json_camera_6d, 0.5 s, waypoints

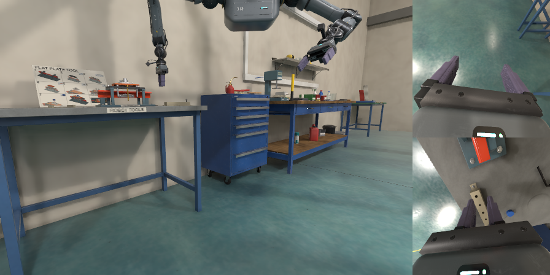R -306 -365 1413, 1 99 16, -54 -13 83, 28. L 435 -302 839, -61 69 -38, -54 -1 84, 94. Base. Camera 869, -1 -99 -16
{"right": {"position": [-0.306, -0.365, 1.413], "rotation": [-0.844, 0.091, -0.529, -0.536, -0.128, 0.834], "gripper": 0.028}, "left": {"position": [0.435, -0.302, 0.839], "rotation": [-0.580, -0.721, -0.380, -0.540, -0.009, 0.841], "gripper": 0.094}, "base": [0.000, 0.000, 0.000]}

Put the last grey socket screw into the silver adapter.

{"right": {"position": [-0.137, -0.330, 1.524], "rotation": [-0.898, 0.083, -0.432, -0.439, -0.138, 0.888], "gripper": 0.028}, "left": {"position": [0.435, -0.302, 0.839], "rotation": [-0.580, -0.721, -0.380, -0.540, -0.009, 0.841], "gripper": 0.094}, "base": [0.000, 0.000, 0.000]}
